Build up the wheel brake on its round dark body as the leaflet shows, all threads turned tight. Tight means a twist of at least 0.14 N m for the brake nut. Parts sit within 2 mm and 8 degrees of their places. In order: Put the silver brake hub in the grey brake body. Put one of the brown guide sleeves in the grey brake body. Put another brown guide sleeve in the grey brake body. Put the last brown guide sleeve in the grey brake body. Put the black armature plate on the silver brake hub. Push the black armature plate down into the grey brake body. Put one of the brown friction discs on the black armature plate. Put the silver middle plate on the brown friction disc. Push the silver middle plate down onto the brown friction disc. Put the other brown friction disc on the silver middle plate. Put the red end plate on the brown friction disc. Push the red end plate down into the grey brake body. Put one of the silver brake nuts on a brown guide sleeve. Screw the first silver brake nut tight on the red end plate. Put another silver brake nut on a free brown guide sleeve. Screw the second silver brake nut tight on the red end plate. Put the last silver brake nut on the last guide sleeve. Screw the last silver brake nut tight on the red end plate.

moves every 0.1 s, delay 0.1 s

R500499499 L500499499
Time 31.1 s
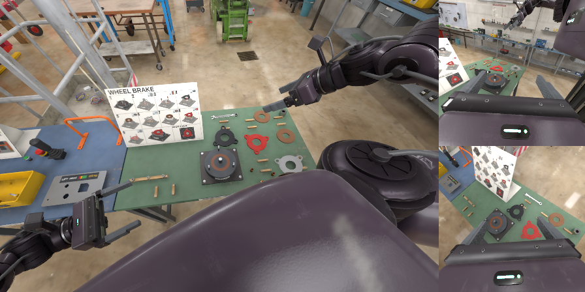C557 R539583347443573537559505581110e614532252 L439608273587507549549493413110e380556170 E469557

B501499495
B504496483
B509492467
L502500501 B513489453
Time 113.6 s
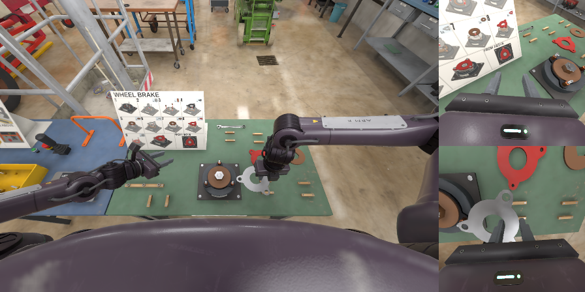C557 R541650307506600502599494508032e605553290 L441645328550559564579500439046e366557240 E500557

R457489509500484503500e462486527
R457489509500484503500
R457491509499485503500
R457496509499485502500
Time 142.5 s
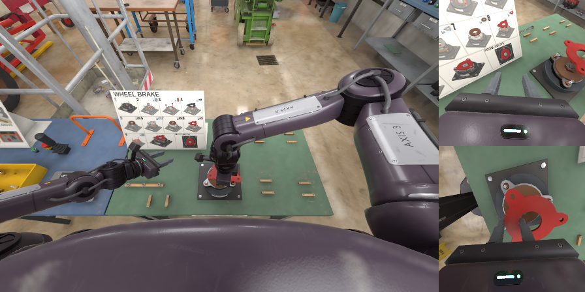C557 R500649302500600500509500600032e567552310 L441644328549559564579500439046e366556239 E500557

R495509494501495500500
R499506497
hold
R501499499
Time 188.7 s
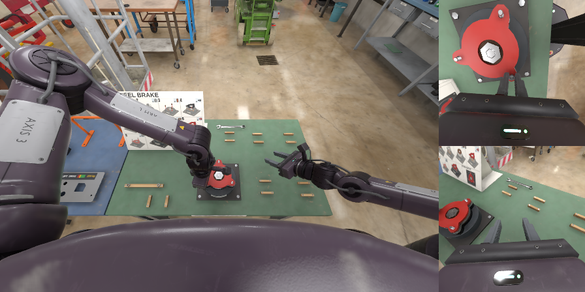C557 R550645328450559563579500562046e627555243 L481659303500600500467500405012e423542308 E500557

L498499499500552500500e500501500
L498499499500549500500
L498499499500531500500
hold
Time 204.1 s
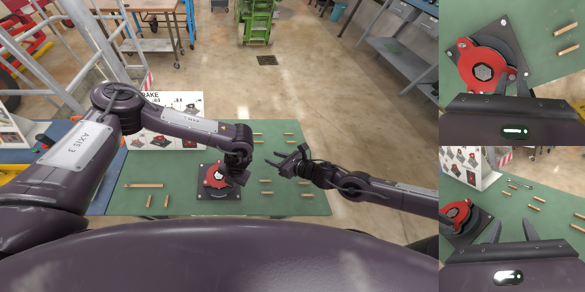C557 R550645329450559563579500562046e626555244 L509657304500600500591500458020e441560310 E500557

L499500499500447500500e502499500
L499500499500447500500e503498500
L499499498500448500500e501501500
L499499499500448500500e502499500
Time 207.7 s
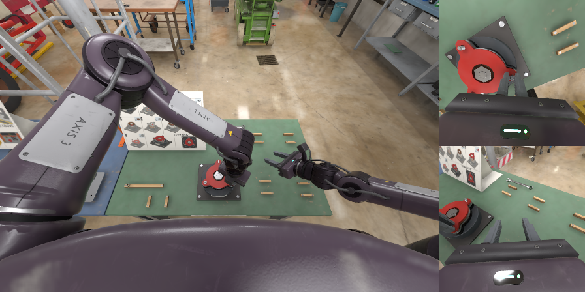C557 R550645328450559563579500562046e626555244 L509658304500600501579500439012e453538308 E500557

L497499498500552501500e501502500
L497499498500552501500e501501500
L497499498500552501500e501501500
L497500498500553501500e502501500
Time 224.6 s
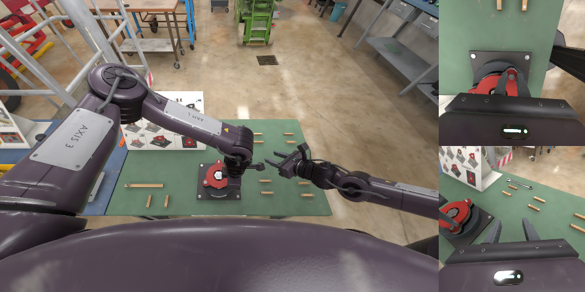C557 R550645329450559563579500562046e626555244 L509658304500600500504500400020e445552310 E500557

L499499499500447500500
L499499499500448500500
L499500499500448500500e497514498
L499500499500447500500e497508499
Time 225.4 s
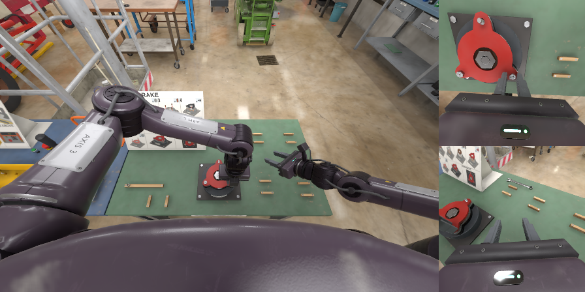C557 R550645329450559563579500562046e626555244 L509658304500600500600500507020e441562309 E500557

L499499499500448500500e502500500
L499499499500448500500e500501500
L499499499500448500500e501500500
L499500499500447500500e500500500
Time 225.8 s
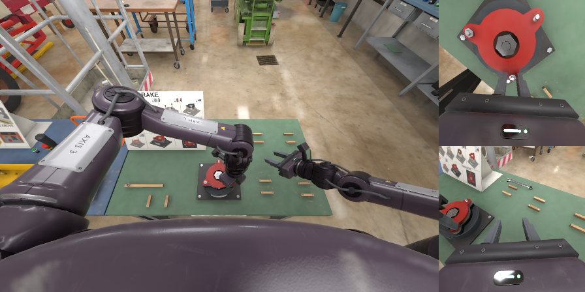C557 R550645329450559563579500562046e626555244 L509658304500600500564500577020e441562309 E500557

L500500499500447500500e502499500
L499499499500447500500e500501500
L499499499500447500500e501500500
L499500499500451500480
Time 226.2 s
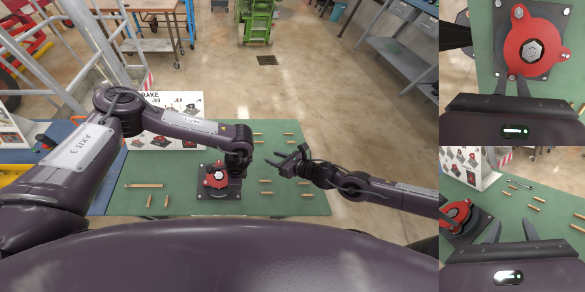C557 R550645329450559563579500562046e626555244 L509658304500600500489500599020e441562309 E500557

L499499499500469500500e501503499
L498500498500487500500e503497500
L499499499
hold
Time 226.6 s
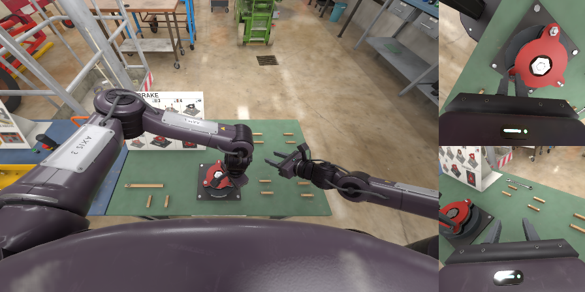C557 R550645329450559564579500562046e626555244 L509659304500600500443500582012e441563309 E500557

hold
hold
hold
L499499499500522500500
L499500499500544500500e506486502
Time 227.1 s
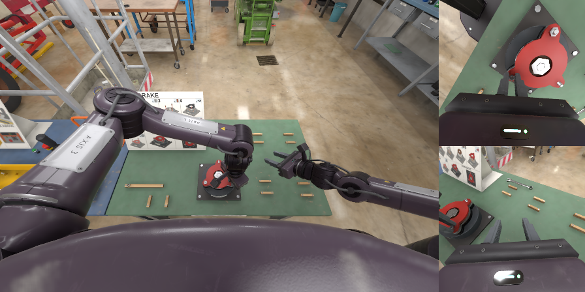C557 R550645329450559563579500562046e626555244 L509659304500600500447500585012e441562309 E500557

L499500499500552500500
L499499499500552500500
L499499499500552500500e510482501
Re500500502 L499500498500553500500
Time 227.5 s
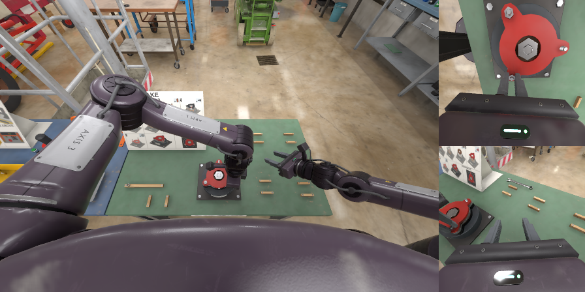C557 R550644329450559563579500562046e627555243 L509657304500600500532500595012e445552310 E500557

L499500498500553500500
L499500498500552500500
L499500498500552500500
L499500498500553500500
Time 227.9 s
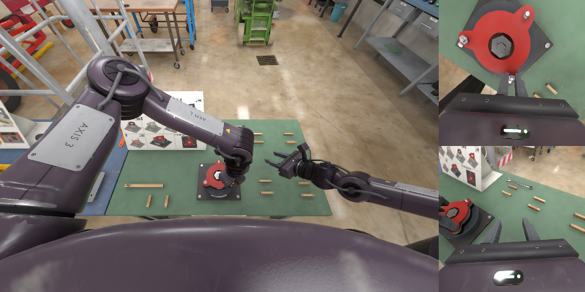C557 R550645329450559563579500562046e626555244 L509658304500600500585500552012e448547310 E500557

L498499498500553500500e511483497
L498499497500552500500
L498499497500552500500e506492498
L498499497500553500500e503500499
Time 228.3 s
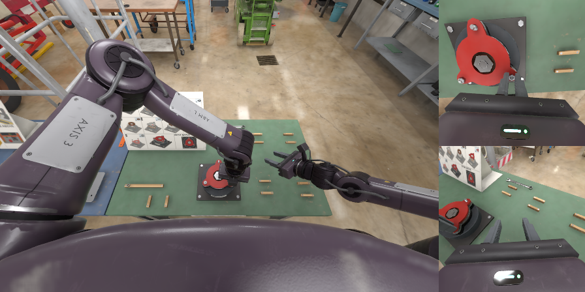C557 R550645329450559564579500562046e626555244 L509659304500600501597500475012e452540308 E500557

L498499497500553500500e503500499
L498499498500552500500e501502500
L497499498500552501500e501502500
L497499498500552501500e501501500
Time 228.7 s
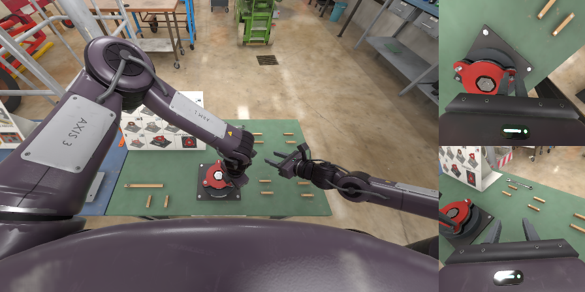C557 R550645328450559563579500562046e626555244 L509659304501600501549500413012e453539308 E500557

L497499498500553501500e501500500
L497499498499553501500e501501500
L497499498500552501500e501501500
L497499499500552500500e500500500
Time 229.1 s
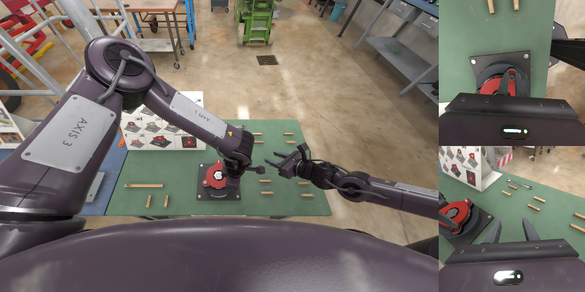C557 R550645328450559563579500562046e626555244 L509659303500600500472500404012e453539308 E500557

L497499499500552500500e500500500
L497499499500552501500e504498499
L497499499500552501500
L497499499500549501500
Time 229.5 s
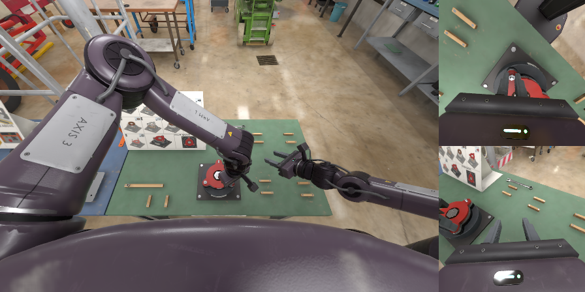C557 R550645329450559564579500562046e626555244 L509659303501600500408500462012e455537307 E500557

L498499499500531501500
L498499499500511500500
hold
hold
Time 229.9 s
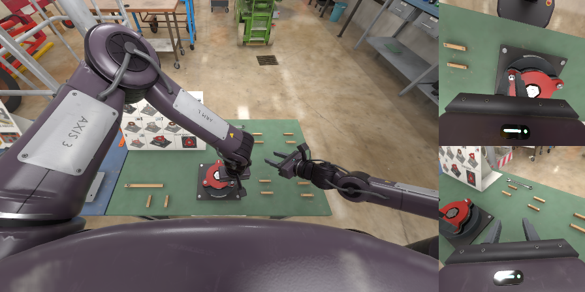C557 R550645329450559563579500562046e626555244 L509659304500600500401500488013e457535306 E500557

L498499499500500500517
hold
hold
hold
hold
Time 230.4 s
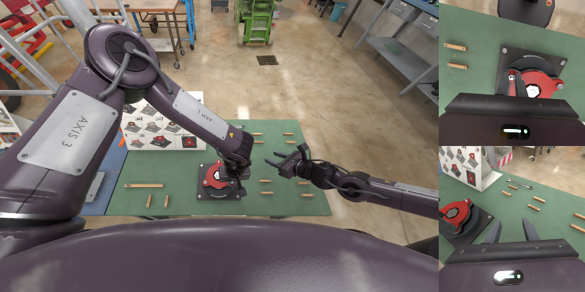C557 R550645329450559563579500562046e626555244 L509659304500600500401500488020e457535307 E500557

hold
hold
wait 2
L498487499501498500500
L494476499501492500500
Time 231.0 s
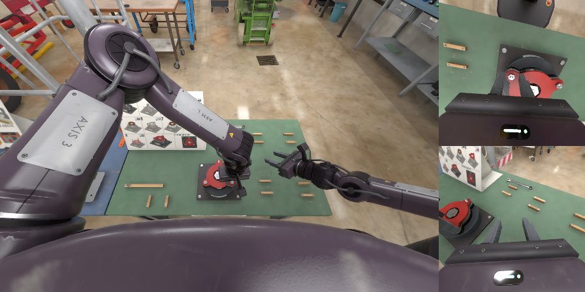C557 R550645329450559563579500562046e626555244 L509658304500600500401500488030e456533306 E500557

L479478499500475500500
L464486499499459500500
L456495500500452500500
L454501500500450500500
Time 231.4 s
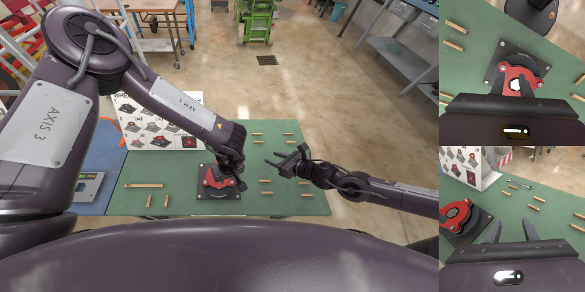C557 R550645329450559564579500562046e626555244 L501650304500600500411500454030e445530308 E500557

L455504499500449500500
L455504499500449500500
L455504499500449500500e446518491
L454504499500449500500e445519486
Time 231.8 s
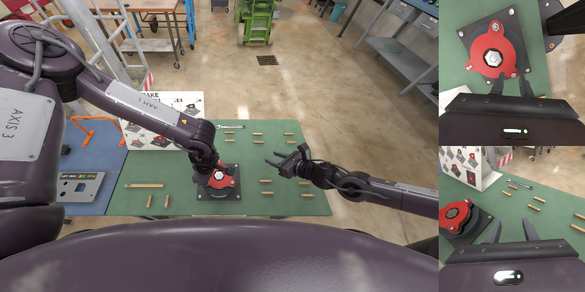C557 R550645329450559563579500562046e627555244 L481652304500600500469500405030e424535307 E500557

L454504499500449500500e448517481
L455504500500450500500e450521476
L455505500500450500500
L454505500500449501500
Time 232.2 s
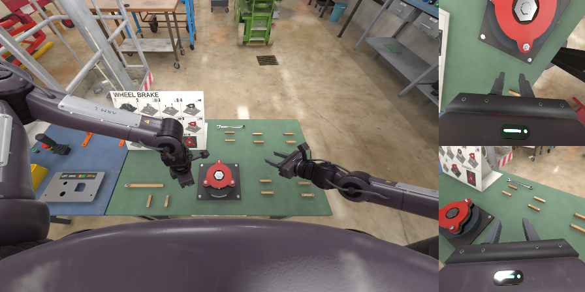C557 R550645329450559563579500562046e627555244 L462653304501600500544500410030e400543298 E500557

L455504499500449501500
L456504499500450500500e463513463
L455504499500450500500e466514459
L454504499500449500500e472507461
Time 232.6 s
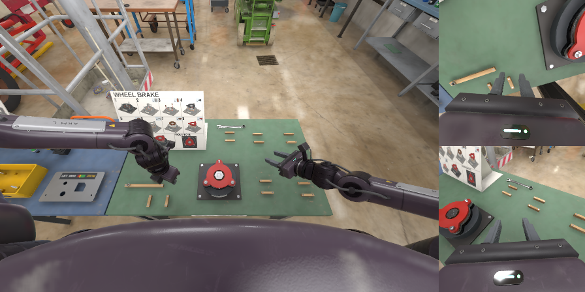C557 R551645329450559564579500562046e627555244 L442655304500600500595500467030e382549283 E500557

L455504500500450500500
L455504501500450500500
L455504500500449500500
L456504500500449501500
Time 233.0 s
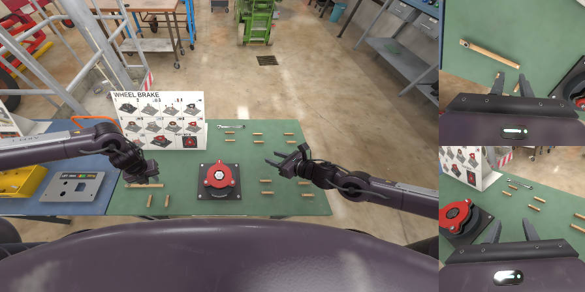C557 R551645329450559563579500562046e627555244 L422657304501600500590500543030e371551265 E500557

L456505500500450501500
L456506500500450500500
L460507499500451500500
L465508499500455500500
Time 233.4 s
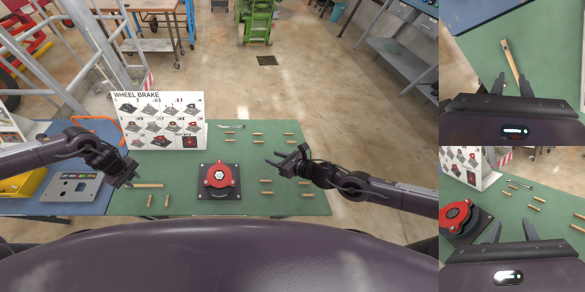C557 R551645329450559563579500562046e627555244 L403660305500600500534500594030e367553252 E500557

L475509499500467500500
L485509500500479501500
L494505499500490501500
L499501499
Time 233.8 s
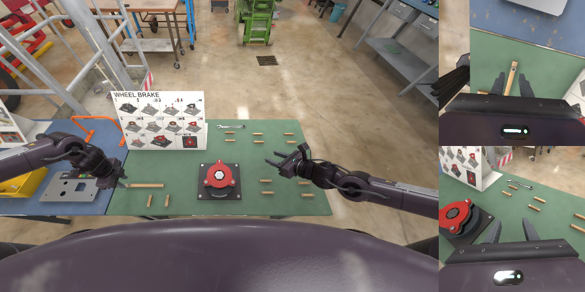C557 R551645329450559563579500562046e627555244 L391664305500600500482500598030e366553248 E500557

hold
hold
hold
hold
L502499499
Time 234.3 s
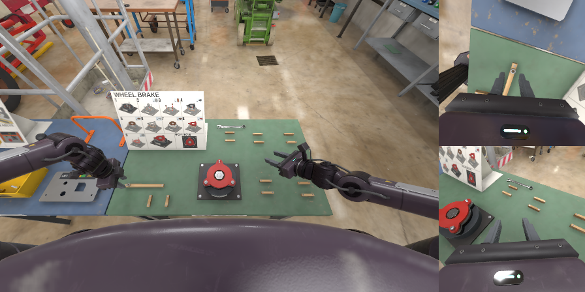C557 R551645329450559563579500562046e627555244 L391664305500600500480500598030e366553248 E500557

hold
hold
hold
L500502500500496500500e500498505
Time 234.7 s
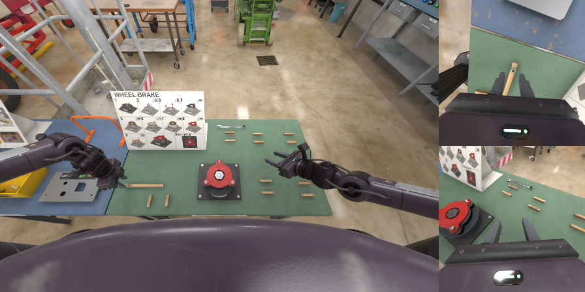C557 R551645329450559563579500562046e627555244 L391664305500600500480500598030e366553248 E500557

L500504501500491500500e501498507
L500506502500486500500e501500507
L500508500500484500500e501501507
L501510500500487500500
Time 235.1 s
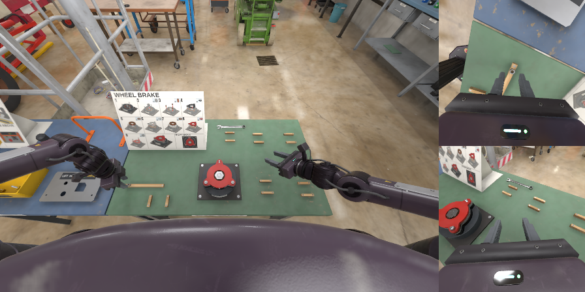C557 R551645329450559563579500562046e627555244 L391667305500600500464500593030e367553250 E500557

L501512500501491500500
L500514499500495500500
L500513499
L500508499
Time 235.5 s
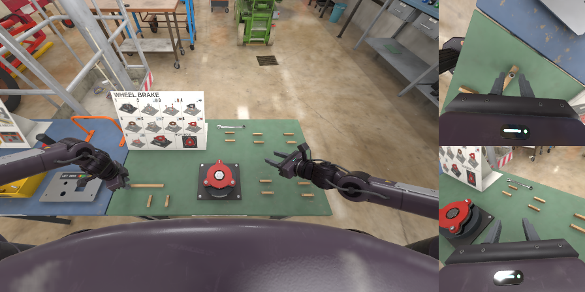C557 R551645329450559563579500562046e627555244 L391673306500600500454500589030e367555253 E500557

L500502499501500500500
hold
L500499499500500500469
hold
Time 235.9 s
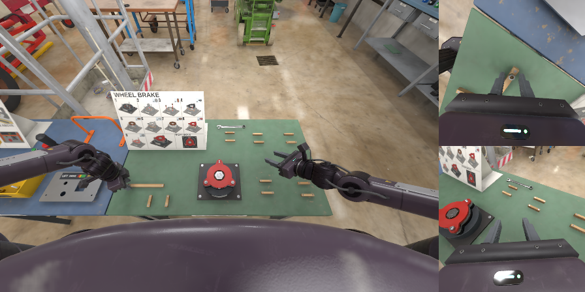C557 R551645329450559563579500562046e627555244 L391674305500600500454500589030e368555254 E500557

hold
hold
hold
hold
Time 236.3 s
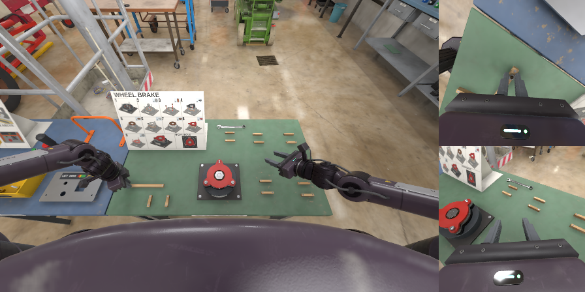C557 R551645329450559563579500562046e627555244 L391674306500600500454500589012e368555254 E500557

hold
hold
L504487499
L511476501
L525477504500501500500
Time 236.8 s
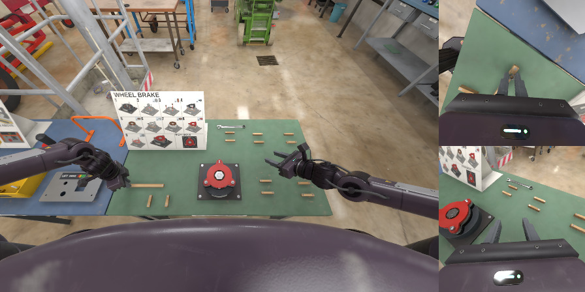C557 R551645329450559563579500562046e627555244 L392670306500600500454500589012e368555253 E500557

L540483507
L549487510500502500500
L552490511e513498537
L552491511500501500500
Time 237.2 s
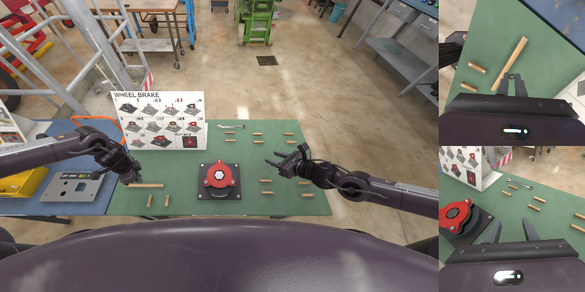C557 R551645329450559563579500562046e627555244 L410664310500600500455500590012e369554259 E500557

L552491510500502500500
L552491509
L552491509500502500500
L552491509e532502540
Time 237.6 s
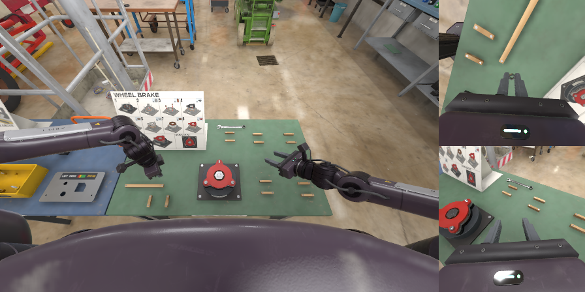C557 R551645329450559563579500562046e627555244 L433660315500600500457500590012e377555276 E500557

L552491510500501500500e535501538
L552491511500502500500e538499536
L552492510500502499500
L551491510
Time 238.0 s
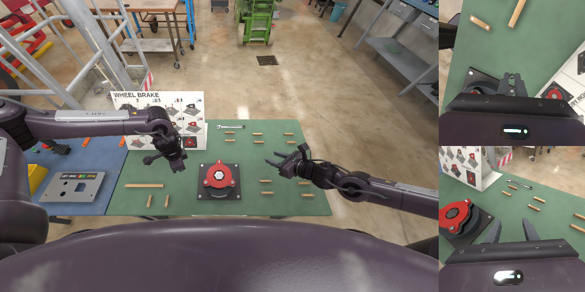C557 R551645329450559563579500562046e627555244 L456656319500600500460500592012e392555293 E500557

L551491509500502500500
L551492510
L551492510501501499500
L548494509501502499500e546498515
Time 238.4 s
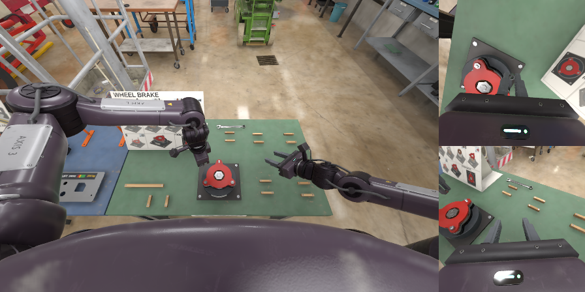C557 R550645329450559563579500562046e627555243 L479652324500600500462500592012e411556304 E500557

L541498508e543500511
L528502505
L516506502
L506504501
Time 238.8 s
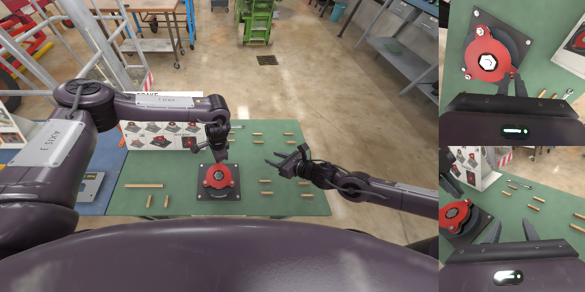C557 R550645328450559564579500562046e626555244 L495653328500600500463500593012e428557309 E500557

hold
L499500499
hold
hold
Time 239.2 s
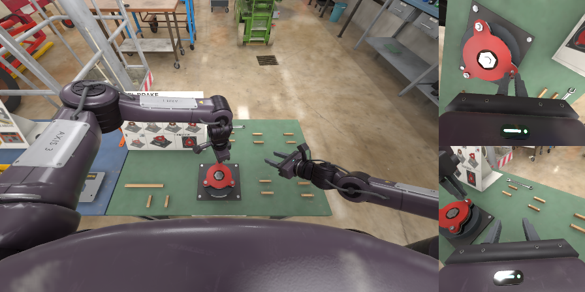C557 R550645328450559563579500562046e627555244 L496654328500600500463500593012e429558309 E500557

hold
L498499499
hold
hold
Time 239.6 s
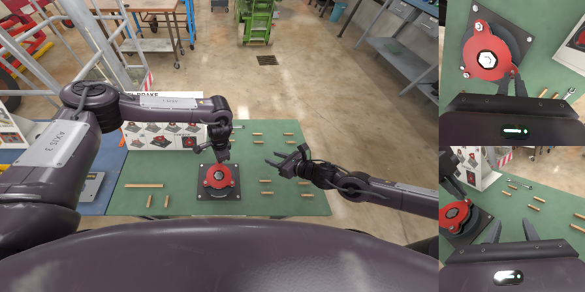C557 R550645328450559563579500562046e626555244 L495654328500600500463500593012e429558309 E500557

hold
hold
L498502499
L498504500
L498505500
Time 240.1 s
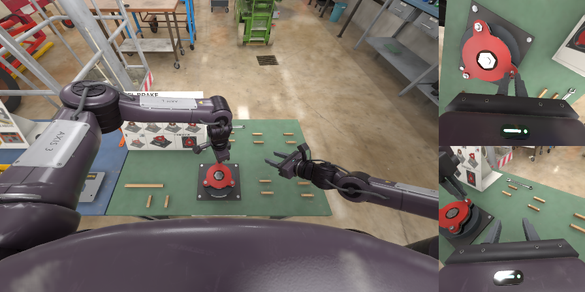C557 R550645329450559563579500562046e626555244 L495655328500600500463500593012e429558309 E500557

L499506499
L499506498
L499505499
L499503499
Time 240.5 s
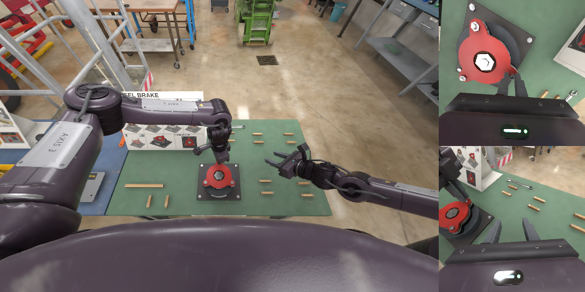C557 R550645328450559563579500562046e627555244 L495657328500600500463500593012e429560309 E500557

hold
L499500499500500500500
hold
L499500499500504500500
L499500499500522500500
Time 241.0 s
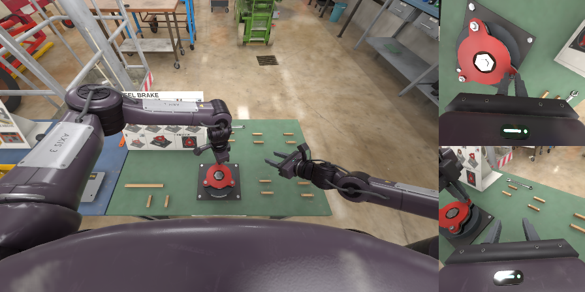C557 R550645329450559563579500562046e627555244 L495658328500600500463500593012e430560309 E500557

L499500499500541500500e509488503
L499500499500550500500
L499500499500552500500
L499500499501551500500
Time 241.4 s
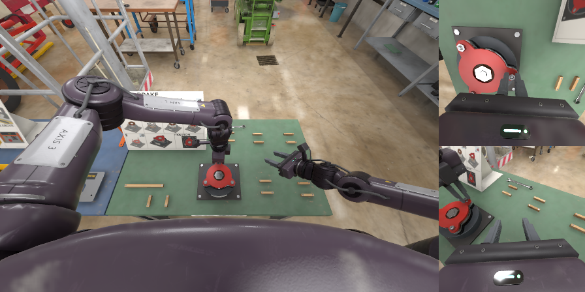C557 R550645329450559563579500562046e627555244 L495657329500600500515500599012e432555310 E500557

L499500499501551500500e510483501
L499500499500552500500
L499500499500552500500
L499500499500551500500
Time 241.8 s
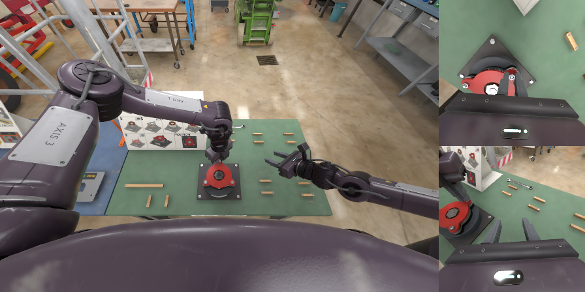C557 R550645329450559563579500562046e627555244 L495657328500600500580500559012e435548310 E500557

L499500500500551500500e514483499
L499500500500552500500
L499500500501552500500
L499500500501551499500e507493499
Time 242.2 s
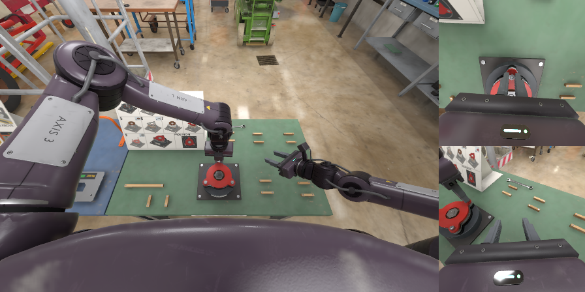C557 R550645329450559563579500562046e627555244 L495657329500600499599500485012e440541310 E500557

L499500500500551499500e502499500
L499500499500551500500e501501500
L499500499500551500500e502501500
L499500499500552500500e498505501
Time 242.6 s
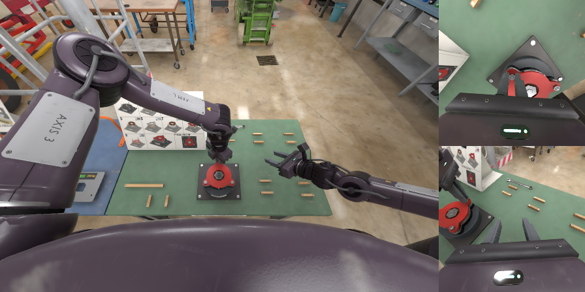C557 R550645329450559563579500562046e627555244 L495657328500600500559500420012e442538309 E500557

L500500499500552500500e499505501
L500500499500551499500e503500500
L500500499500551499500e502500500
L499500499500552500500e502501500
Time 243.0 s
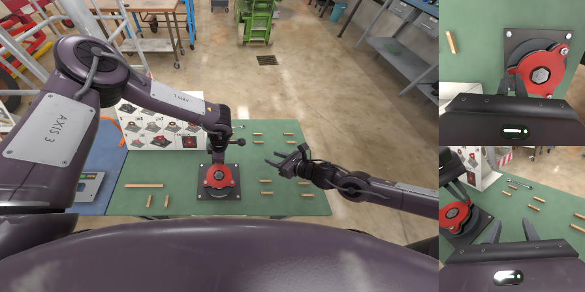C557 R550645329450559563579500562046e627555244 L495658328500600500485500401012e441539309 E500557

L499499499500552500500e502500500
L499499499500552500500
L499499499500548500510
L499499499500531500508
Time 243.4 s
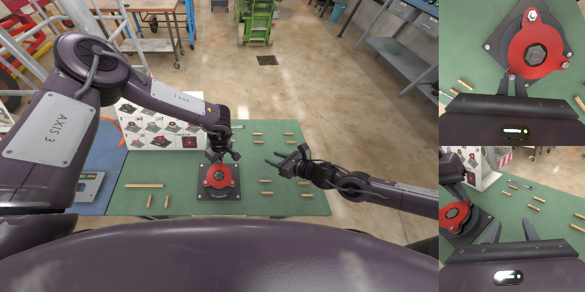C557 R550645329450559564579500562046e627555244 L495658328500600500414500449012e444536309 E500557

L499499499500513500500
hold
hold
hold
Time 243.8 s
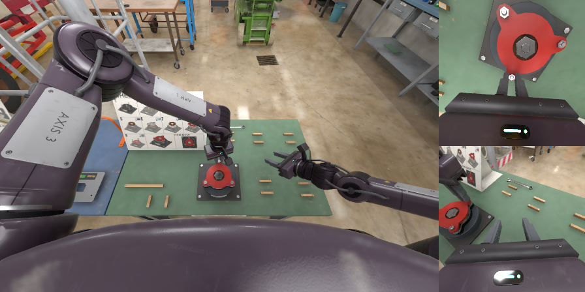C557 R550645328450559563579500562046e626555244 L495658328500600500406500467020e445535308 E500557

hold
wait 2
L499500499500478500500
L499500499500455500500
L499500499500448500500
